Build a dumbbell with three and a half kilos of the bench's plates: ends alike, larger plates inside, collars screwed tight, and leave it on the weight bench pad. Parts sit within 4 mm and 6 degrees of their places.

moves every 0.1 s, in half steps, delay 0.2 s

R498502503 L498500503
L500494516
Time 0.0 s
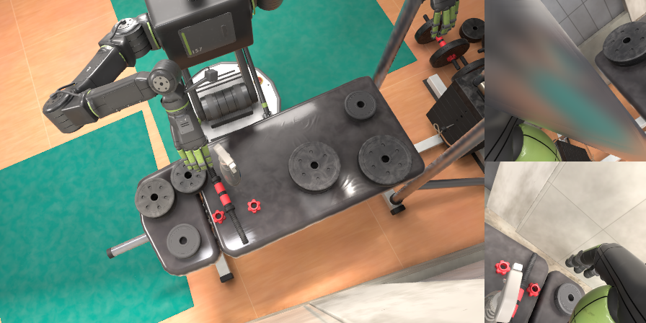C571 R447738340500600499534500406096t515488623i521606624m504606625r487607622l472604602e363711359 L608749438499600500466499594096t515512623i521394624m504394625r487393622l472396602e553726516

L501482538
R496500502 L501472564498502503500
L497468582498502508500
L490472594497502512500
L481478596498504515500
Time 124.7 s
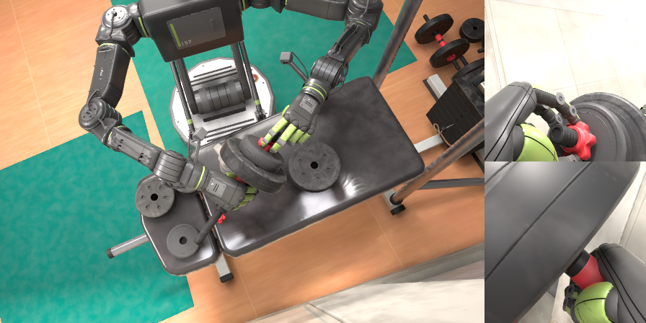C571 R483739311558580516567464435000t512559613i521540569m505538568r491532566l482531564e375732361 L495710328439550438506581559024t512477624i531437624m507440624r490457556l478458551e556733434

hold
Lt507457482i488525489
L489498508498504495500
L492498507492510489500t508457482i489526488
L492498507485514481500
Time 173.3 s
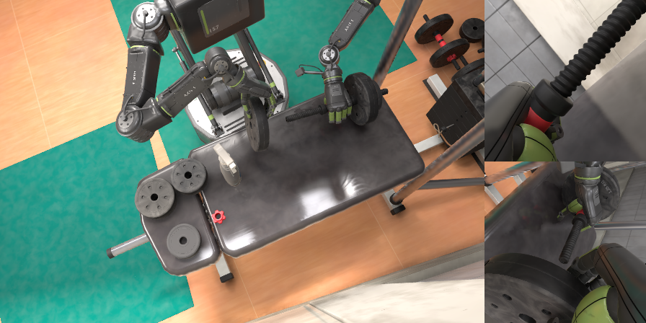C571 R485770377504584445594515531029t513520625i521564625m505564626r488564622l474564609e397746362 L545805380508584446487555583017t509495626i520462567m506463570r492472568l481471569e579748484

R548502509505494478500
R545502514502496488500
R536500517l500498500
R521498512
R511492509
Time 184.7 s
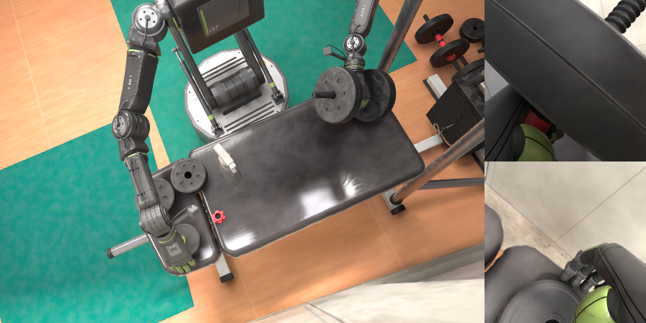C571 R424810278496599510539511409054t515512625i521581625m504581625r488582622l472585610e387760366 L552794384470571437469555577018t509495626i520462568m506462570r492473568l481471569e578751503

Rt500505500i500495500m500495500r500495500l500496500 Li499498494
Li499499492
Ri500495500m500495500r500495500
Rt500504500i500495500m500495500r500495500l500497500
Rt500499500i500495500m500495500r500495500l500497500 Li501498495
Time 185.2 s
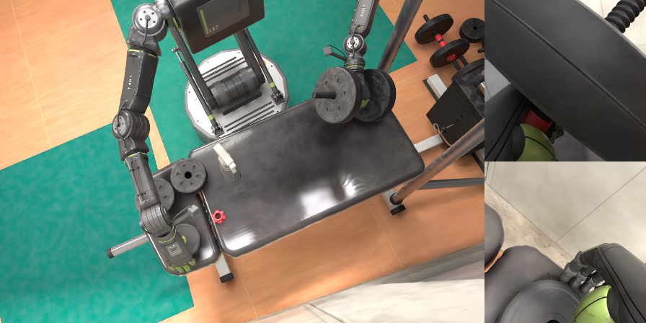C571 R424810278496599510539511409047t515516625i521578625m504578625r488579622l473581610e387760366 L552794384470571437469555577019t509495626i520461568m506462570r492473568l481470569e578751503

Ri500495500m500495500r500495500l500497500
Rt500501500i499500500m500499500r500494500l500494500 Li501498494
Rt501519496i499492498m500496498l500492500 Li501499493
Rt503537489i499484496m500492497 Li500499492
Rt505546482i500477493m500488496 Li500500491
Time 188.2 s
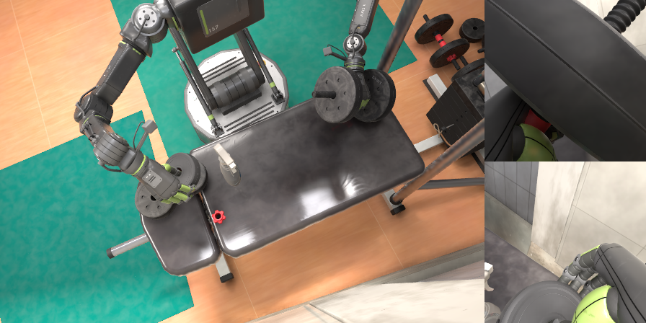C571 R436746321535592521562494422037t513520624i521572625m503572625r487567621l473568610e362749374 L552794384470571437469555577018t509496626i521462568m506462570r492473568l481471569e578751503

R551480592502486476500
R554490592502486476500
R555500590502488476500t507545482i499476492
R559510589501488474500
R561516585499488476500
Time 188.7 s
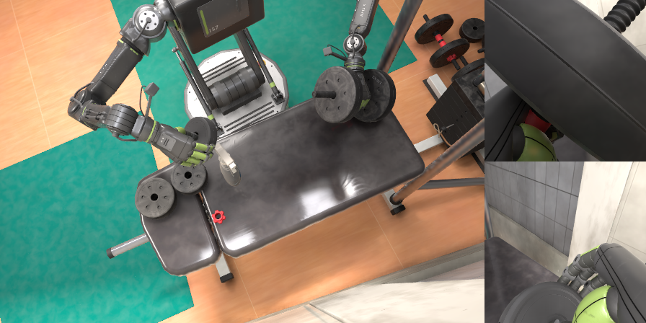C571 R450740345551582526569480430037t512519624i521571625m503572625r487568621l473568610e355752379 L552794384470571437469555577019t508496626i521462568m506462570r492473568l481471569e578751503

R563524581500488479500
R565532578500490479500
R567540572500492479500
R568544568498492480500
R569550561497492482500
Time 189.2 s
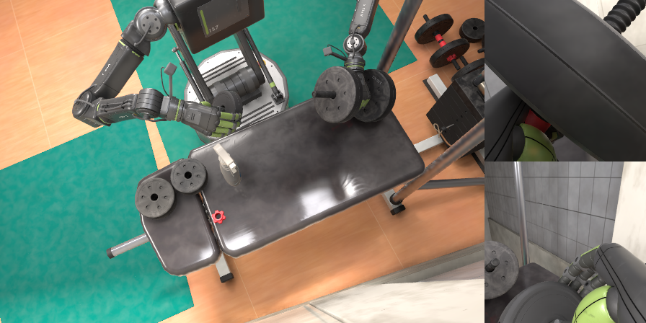C571 R468745367565569532569464438037t512519624i520571625m503572625r487568621l473568610e355761381 L552794384470571437469555577019t508496626i521462568m506462570r492473568l481471569e578751503

R568550552497494485500t508545482
R561540536496498489500
R548528517496502492500
R527514505
hold
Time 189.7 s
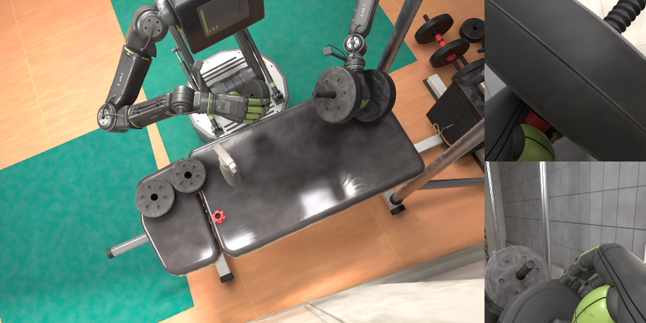C571 R487757381573559534566451443037t513519624i520571625m503572625r487567621l473568610e368778381 L552794384470571437469555577018t509495626i521462568m506462570r492473568l481471569e578751502

hold
hold
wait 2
R500500503
Rt508545482i500475492m501486496r500496499
hold
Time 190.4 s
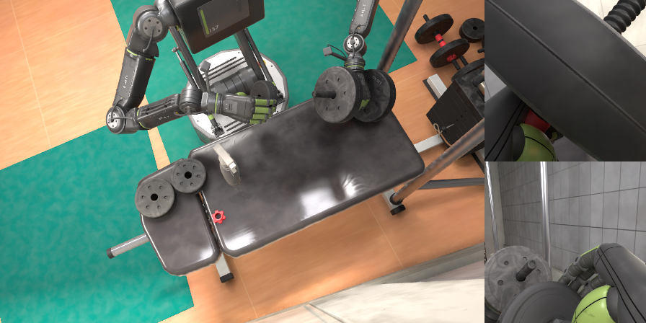C571 R490759381575558533564449443037t513519624i520571625m503572625r487567621l473568610e371781382 L552794384470571437469555577019t508496626i521462568m506462570r492473568l481471569e578751502

hold
R522498487500498503500
R546498470502496504500
R566496459502496507500
R570496454502496507500
R562494460502496507500
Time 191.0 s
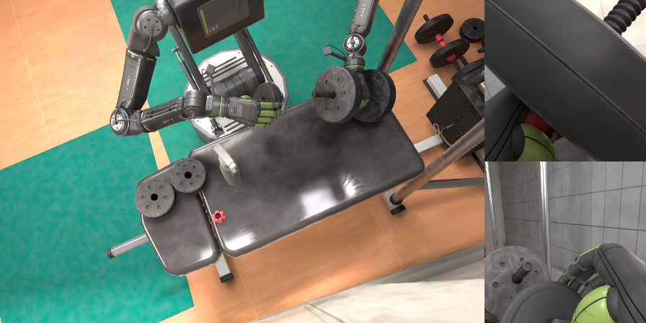C571 R495759378573559534566450444037t514519624i521571625m504571625r487567621l473568610e377781379 L552794384470571437469555577019t508496626i521462568m506462570r492473568l481471569e578751502

R548496470500496506500
R527496483500498503500
hold
hold
hold
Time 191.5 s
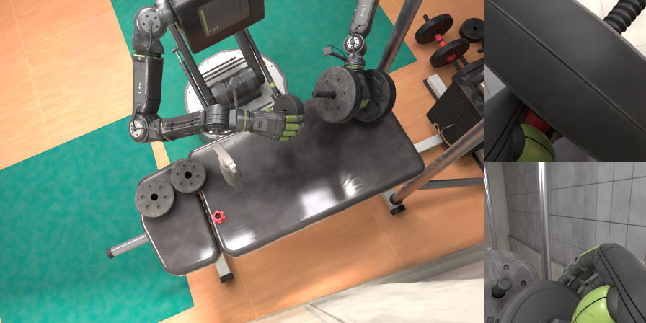C571 R510759368568562538571455446037t514519624i521571625m504571625r487567621l473568610e393778372 L552794384470571437469555577018t509495626i521462568m506462570r492473568l481471569e578751502

R514482514498502509500
R531464526494502516500
R538454532495500519500
R538456532495500522500
R539454535493502520500
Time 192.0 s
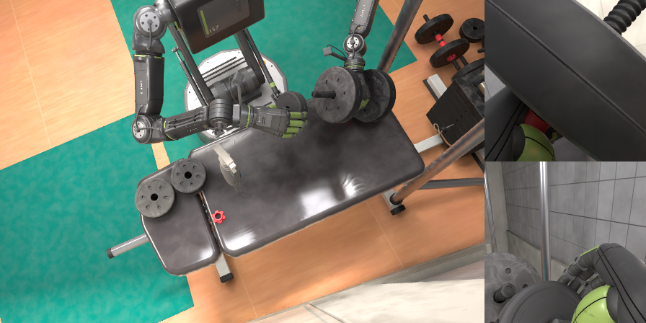C571 R513755370565567536573458446037t514519624i521571625m504571625r487567621l473568610e398774370 L552794384470571437469555577018t509495626i521462568m506462570r492473568l481471569e578751503

R540458533493502520500
R541480529496500515500
R539500522498500509500
R530512514
R521510510
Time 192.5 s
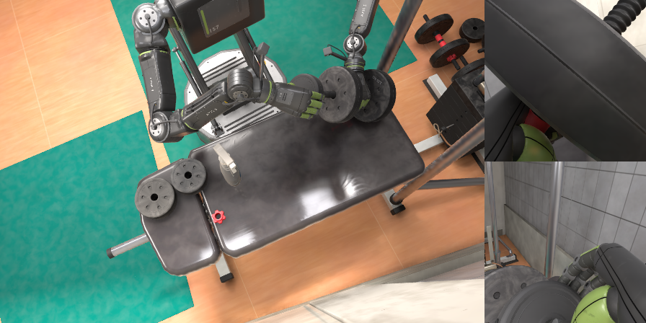C571 R523746378553579532579468448037t515519624i521571625m504571625r487567621l473568610e416760365 L552794384470571437469555577018t509495626i521462568m506462570r492473568l481471569e578751502

R508512506
R499512504
R496512502 Li499496497
R496510502500500497500
R496506502503500487500 Li499496498
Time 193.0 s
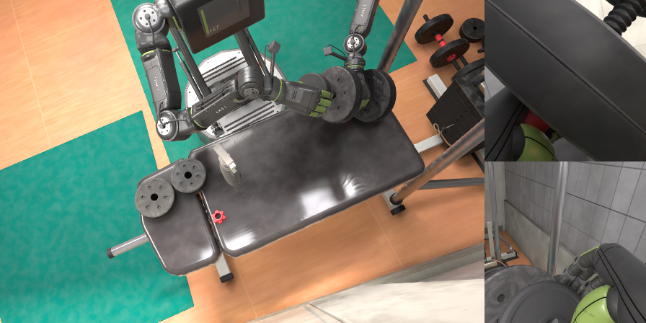C571 R528749380551580532580470448037t514519624i521571625m504571625r487567621l473568610e420761366 L552794384470571437469555577018t508496626i521462568m506462570r492473568l481471569e578751503

R495502503508500475500 Li499497496
R495504503511500468500 Li500498494
R497504503510500469500 Li501499492
R499502504507500482500
R499500504502500494500
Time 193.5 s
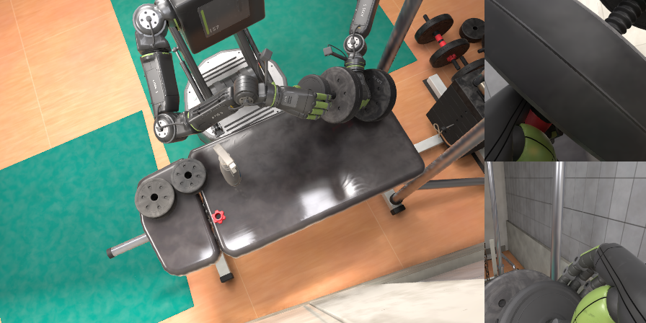C571 R528751380564569535574459446037t514519624i521571625m504571625r487567621l473568610e415771369 L552794384470571437469555577020t508496626i519460569m506462570r492473568l481470569e578751503

Li501498495
Li501498494
Rt505535489i499481494m501490496r501497500
Rt502513498i500493499m500496499r500499500 Li500499492
Rt500499500i500501500m500501500r500501500l500501500
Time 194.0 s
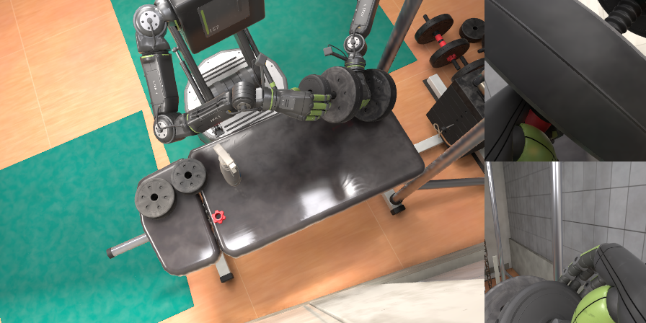C571 R528751380569562537570455445037t514519624i521571625m504571625r487567621l473568610e413776371 L552794384470572437469555577019t508496626i521461568m506462570r492473568l481470569e578751503

Rt500497500i500503500m500503500r500503500l500504500 Li499500491
Rt502497499i500506500m500506500r500505500l500506500
Rt503491499i500512500m500512500r500513500l500513500
R500504503t502493500i500509500m500509500r500513500
Rt501497500i500505500m500505500r500510500l500508499
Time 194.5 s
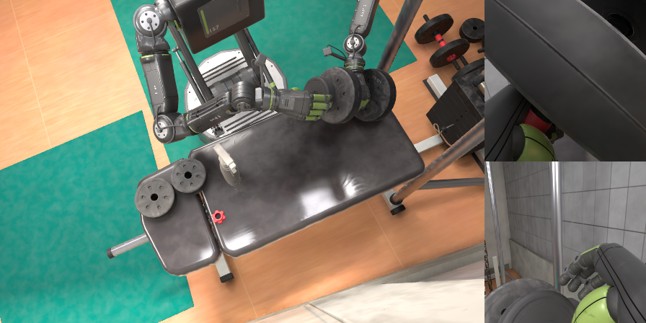C571 R528751380569562537570455445047t514514624i521576625m504576625r487571622l473573610e413775371 L551794384470572437469555577019t508496626i520462568m506462570r492473568l481470568e578751502

Rl500505499
Rt500503500
R497500503
R489494501e490488494
R480486499
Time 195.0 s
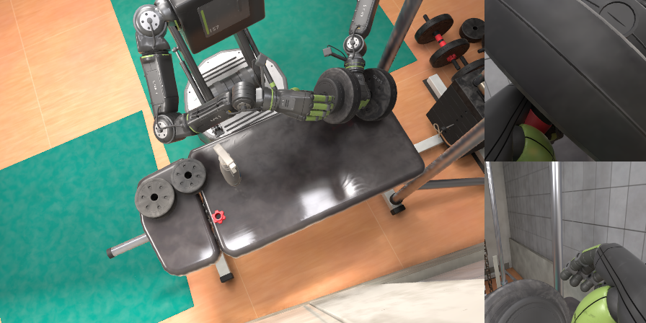C571 R528751380569562537570455445058t515510624i521583626m504583625r487583622l473586609e413775371 L552795384471572437469556577018t508496626i519462568m506462570r492473567l481470568e578752503

R476484498
R478484498
R487490500
hold
Li502497497m500499497l502499497
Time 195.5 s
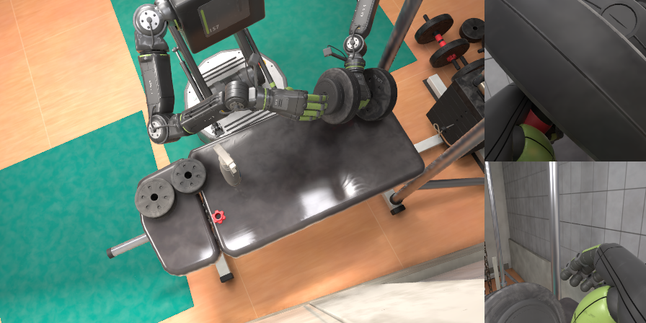C571 R523747378569562537570455445057t515511624i521583626m504583625r487583622l473586609e409773369 L552795384471572437470556577018t508496625i519463568m506462570r492473567l481470567e578752503

Li502496498m500498497l502499496
R498504506498500499500 Li502496498
R493512512497504497500 Li502497496
R488522521495510493500 Li501499494
R487526525494512492500 Li500500492
R487526525494510492500
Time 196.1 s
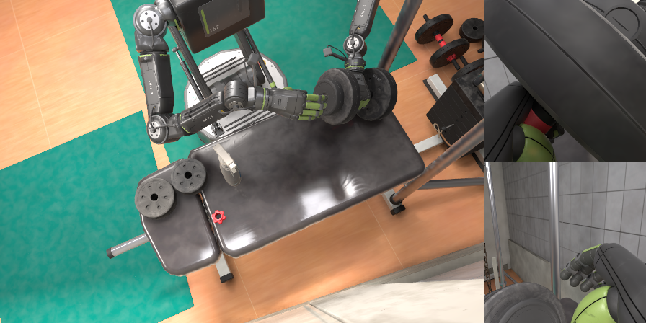C571 R523749379570562535569454444057t515511624i521583626m504583625r487583622l473586609e408774370 L552795384471572437470556577020t508496626i521461570m506462570r491473567l481470567e578752503

R489528525494510492500
R492528525495510493500
R506526521
R518524515498502499500
R524522512
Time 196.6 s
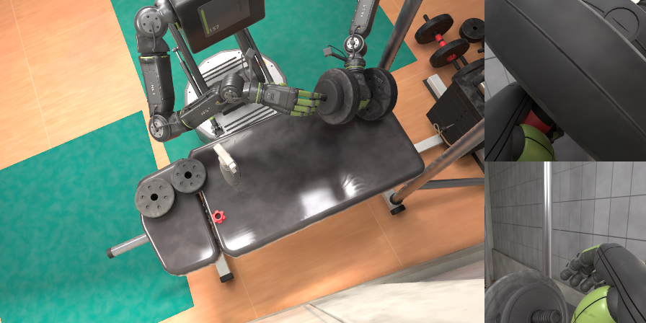C571 R520756384578558524559446440057t515511624i521583626m504583625r487583622l473586609e406786377 L552795384471572437470556577019t508496625i521462569m506461569r491473567l480470567e578752503

R524520512498500499500
R525520511
R525522511
R525522511
R522518511
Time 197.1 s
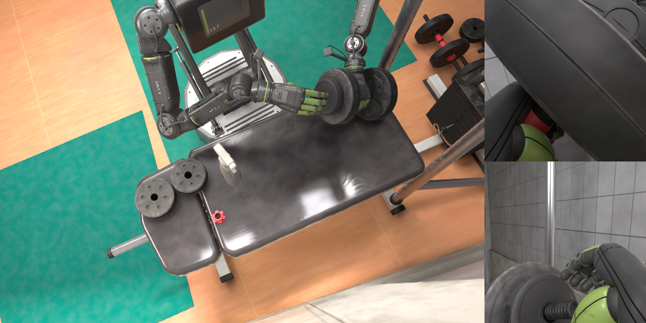C571 R527761387578558523558445440057t515511624i521583626m504583625r487583622l473586609e411791381 L552795384471571436470556577020t508496625i521462569m506461569r491473567l480470567e578752503

R512510507
R503508505
hold
Ri500498500
R497504503
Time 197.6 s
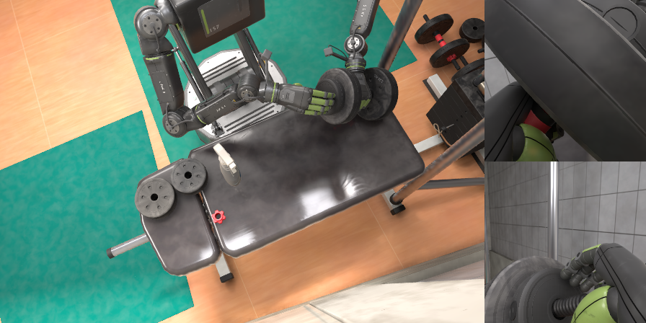C571 R532764388579557523558444440058t515511624i521584625m504583625r487583622l473586609e415793384 L553795384471571436469556577020t508496625i521462569m506461569r491473567l480470567e578752503

R484492500
R468480494i500498500
R456468490
R452466489i500501500
R455468491i500501500e466470472
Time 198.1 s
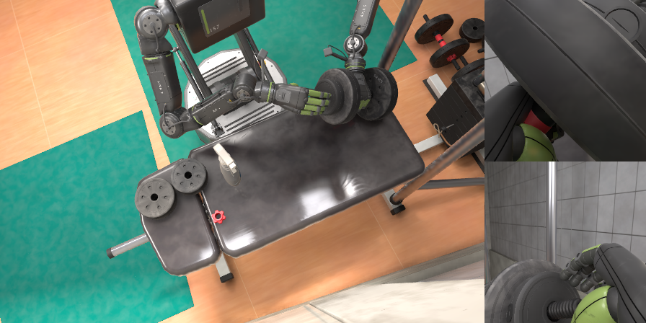C571 R527762387578558523558445440057t515511624i521582625m504583625r487583622l473586609e412792382 L552795384471571436470556577020t508497625i521462569m506461569r491473567l480470566e578752503

R462472492
R477484496
hold
R497500503
hold
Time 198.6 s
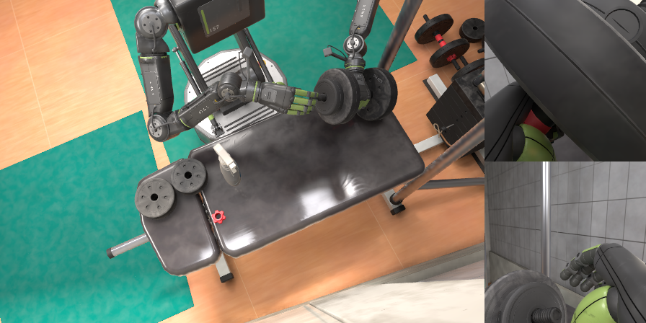C571 R519755385578558523558445440057t515511624i521583625m504583625r487583622l473586609e404786377 L552795384471571436470556577020t508497625i521462569m506461569r491473567l480470566e578752503

hold
hold
hold
R496502502
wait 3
Rt500499500i500501500
Rt500495501i501507501m501504500r500494499l500498501
Rt500487501i502515501m501511501r501473488l502483500
Rt500481499i502516500m502518500r502462469l506459485
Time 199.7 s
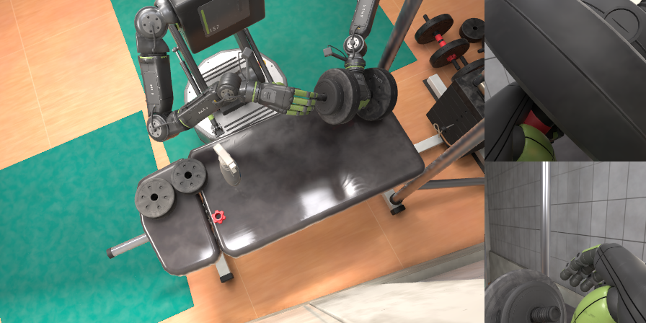C571 R518755384578558523558445440058t515511624i521583625m504583625r487583622l473586609e404786377 L552795384471571436470556577019t508496626i521462569m506461569r491473567l480470566e578752503

Rt500483498i502514498m502518499r503466455l506456462
Ri501508498r501484459l503473455
Rr501496477
Rm500502500r500500491l500501489
Rr500501497l501501497
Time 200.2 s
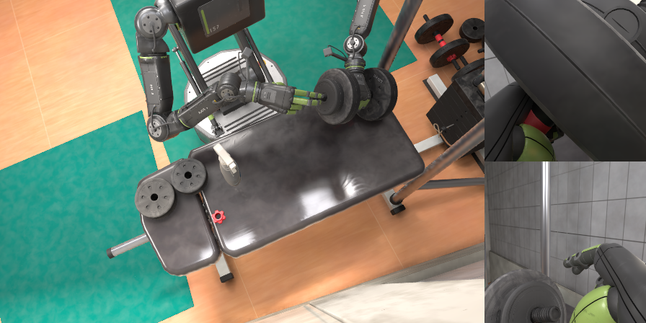C571 R518755384578558523558445440096t515489623i524604625m506604625r490540576l479537574e404786377 L552795384471571436470556577019t508496626i521462569m506461569r491473567l480470566e578752503

R487490500499500502500t500511501i500489501m500487500l500501497
R465476492498500506500m500487500r500500499
R445462475498498512500t500514501i500488500m500488500l500501498
R433454459497496519500t500512500i500490500m500494500
R426450445498496522500t500506500i500496500m500495500
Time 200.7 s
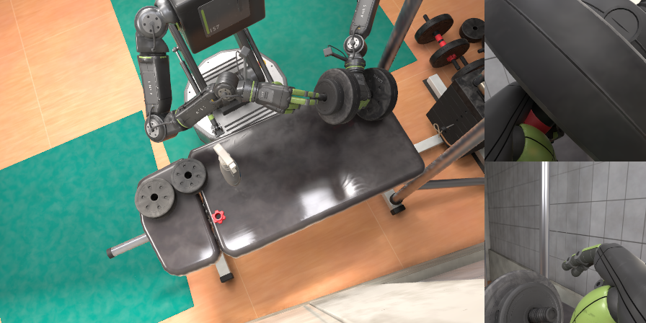C571 R515753383577559523559446440084t515496624i524596626m506596625r490541566l478539561e402784375 L552795384471571436470556577019t508496625i521462569m506461569r491473567l480470566e578752503

R425454437498498522500t500505500i500495500m500495500
R426460433497498519500t500504500i500499500m500498500
R426468430497498519500t501519499i499491500m500492499r500500498l501500498
R427476426499500517500t500507500i500497500m500496500r500500499l501500499
R428486424499500517500t500496500i500501500m500499500r500500501l501500500
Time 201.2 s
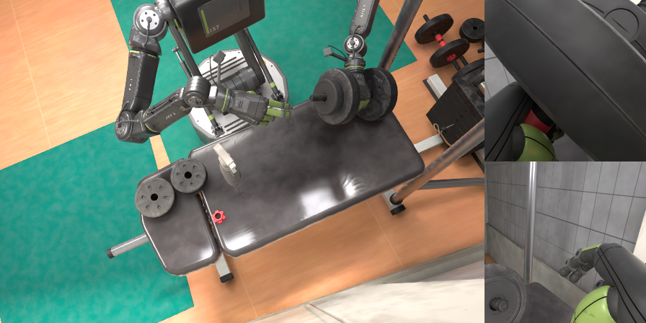C571 R495742368564573523570457443064t515508624i524587626m506588625r490540566l478539560e385763367 L552795384471571436470556577020t508497625i521462569m506461569r491473567l480470566e578752503

R431496424499500517500i501503500l500500501
R431504424497500516500i500502500r500500501
R431514424497500516500
R432526425499500517500
R435538428497502516500
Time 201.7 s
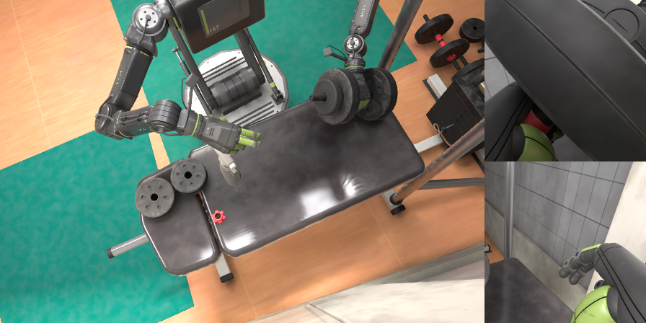C571 R475739346552583522576468444061t515509624i524585626m506585625r490540566l479539560e374755368 L552795384471571436470556577020t508497625i521462569m506461569r491473567l480470566e578752503

R437548432497504516500
R442558436497504516500
R447566442497504516500
R450574448496504517500
R453582453497504519500
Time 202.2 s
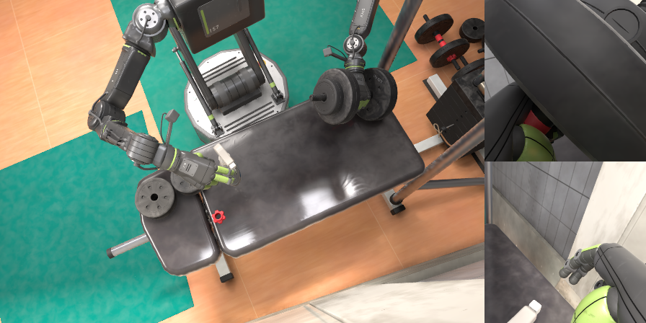C571 R457750326539590520579479443061t515509624i523585626m506585625r490540566l479539560e370754370 L552795384471571436470556577019t508496626i521462569m506461569r491473567l480470566e578752503

R459588458499504517500
R466594466497506516500
R472598471496506517500
R477600478495508519500
R485590487493508518500e503516503
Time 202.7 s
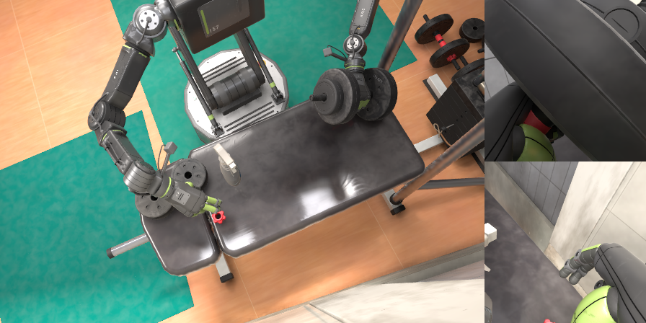C571 R445774312525595518579490440061t515509624i523585626m506585625r490540566l479539560e368758372 L552795384471571436470556577019t509496626i521462569m506461569r491473567l480470566e578752503

R491574495494506516500e504510501
R497546500497504510500
R499520504499502504500
R499504504
hold
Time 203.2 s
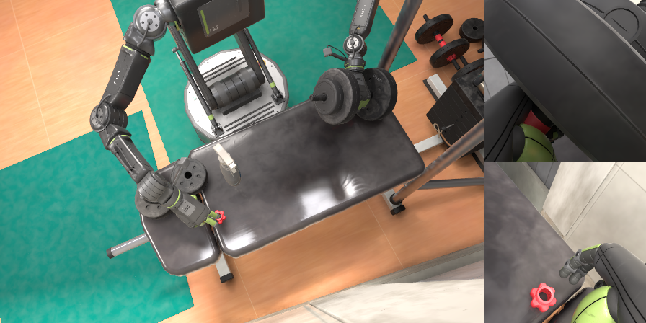C571 R441796308512598513577500436061t515509624i523585626m506585625r490540566l479539560e368763374 L552795384471571436470556577019t509496626i521462569m506461569r491473567l480470566e578752503

R500498503
R504506501
R513520497
R518532494
R521536494
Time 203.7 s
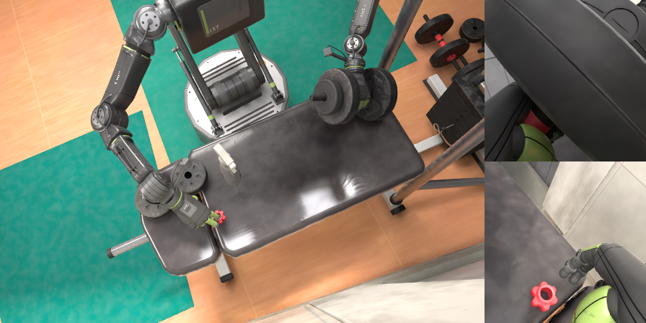C571 R442797308511598513576500435061t515509624i523585626m506585625r490540566l479539560e368763374 L552795384471571436470556577019t508496626i521462569m506461569r491473567l480470566e578752503

R518536494
R517538499
R510538503
R506538505
R502528504
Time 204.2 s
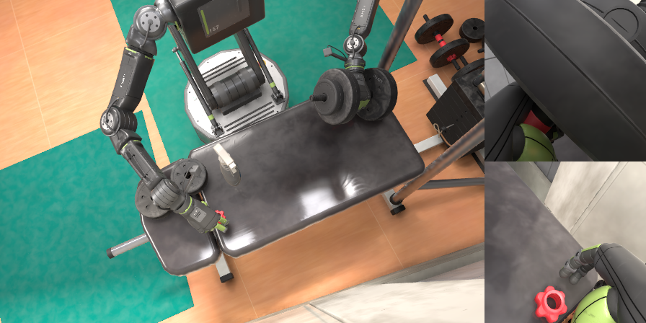C571 R447808306511598514576500435061t515509624i523585626m506585625r490540566l479539560e374767373 L552795384471571436470556577020t508496625i521462569m506461569r491473567l480470566e578752503

R500514506
hold
hold
Rm500501501
hold
hold
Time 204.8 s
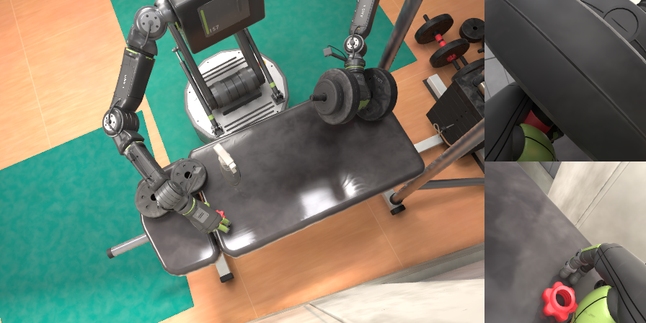C571 R447812306512598513576500435062t515508624i523585626m506585625r490540566l479539560e375770373 L552795384471571436470556577019t509496626i521462569m506461569r491473567l480470566e578752503

R502498504
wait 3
Rt500505500i500496500m500495500
hold
Rt500505500i500496500m500495500
Rt500504500i500495500m500494500
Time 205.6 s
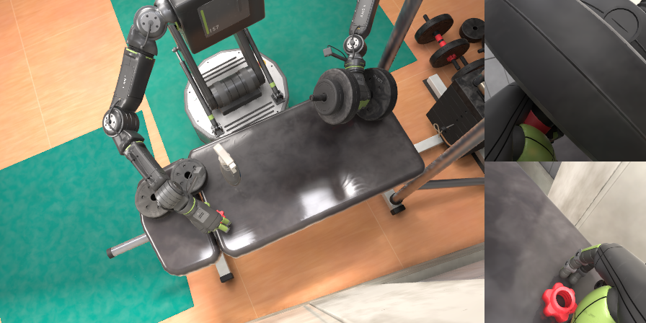C571 R448812306511598513576500435061t515509624i523585626m506585626r490540566l479539560e375770373 L552795384471571436470556577019t509496626i521462569m506461569r491473567l480470566e578752503

Rt500504500i500495500m500494500
Rt500504500i500495500m500494500
Rt500504500i500495500m500494500
Rt500504500i500494500m500494500
Rt500504500i500494500m500494500
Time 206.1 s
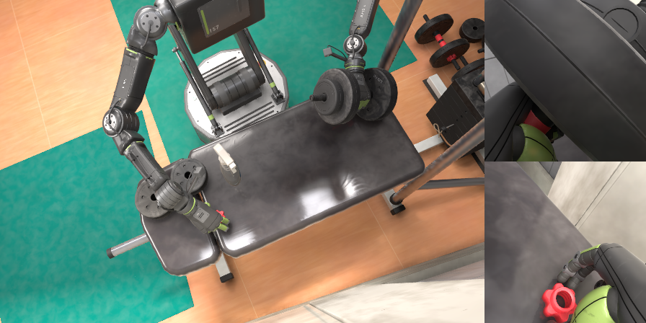C571 R448812306511598513576500435045t515516624i523577626m506575626r490540566l479539560e375770373 L552795384471571436470556577019t509496625i521462569m506461569r491473567l480470566e578752503

Rt500504500i500494500m500494500
Rt500499500i500497500m500499499
Rt501518496i499492498m500492496r500500499l500500499
Rt503535489i498485495m500484493r500500497l500500497
Rt505547480i498478492m499478490l501500497
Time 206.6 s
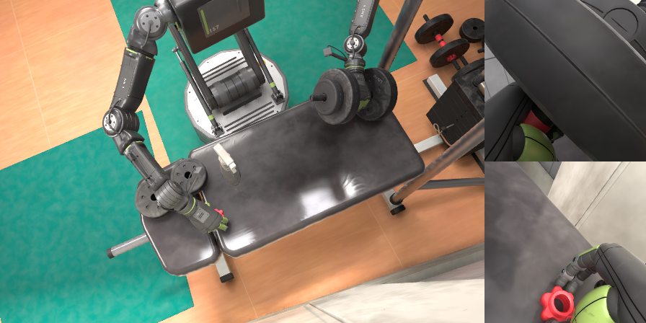C571 R448812306511598513576500435037t515518625i524570626m506570626r490540566l479539560e375770373 L552795384471571436470556577020t508496625i521462569m506461569r491473567l480470566e578752503

Rt504545481m499479491r500500497
Ri497477492m499478491r500500497l501501498
Ri496477492l501501498
Rt506543481m498478491r500500497l500500498
Rr500500497l500500498
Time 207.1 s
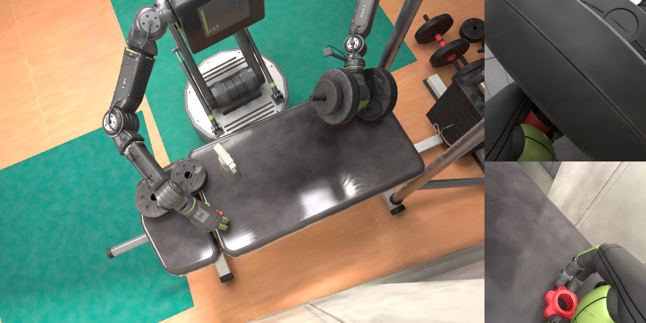C571 R448812306511598513576500435030t515523624i524569625m507568625r490540562l479540556e375770373 L552795384471571436470556577020t508497625i521462569m506461569r491473567l480470566e578752503

R500488503
R500466503i498476492r500501497l500501498
R499444504499500502500
R498434506496498502500
R496424507494496500500t503543481m501480491r500501499l500501499
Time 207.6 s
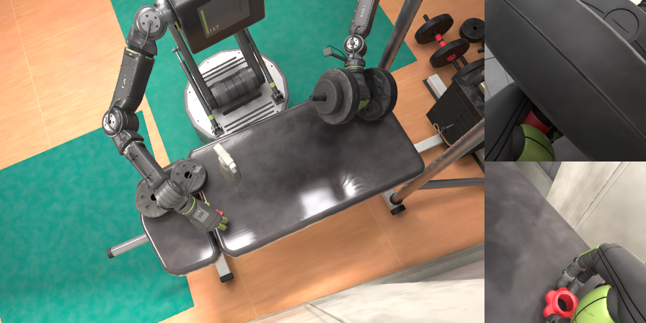C571 R448809306511598513576500435030t516523624i522569625m504566625r490540558l479540553e375768373 L552795384471571436470556577019t509496626i521462569m506461569r491473567l480470566e578752503

R494410510493494499500
R494400516493494496500
R493398520495494493500r500502499l500500499e488460493
R494400526496492492500e488464495
R494400529495492491500
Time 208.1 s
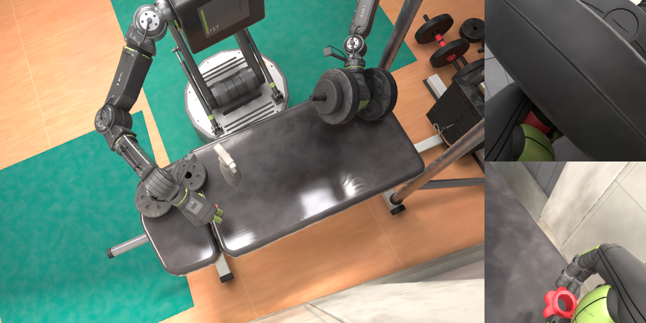C571 R447787307511599508579496438030t516523624i523568625m506567625r490541557l478542551e372761371 L552795384471571436470556577019t509496626i521462569m506461569r491473567l480470566e578752503

R497402534495492488500
R501404543497492485500
R506410549499492483500
R511414556498490480500
R516424565498488477500
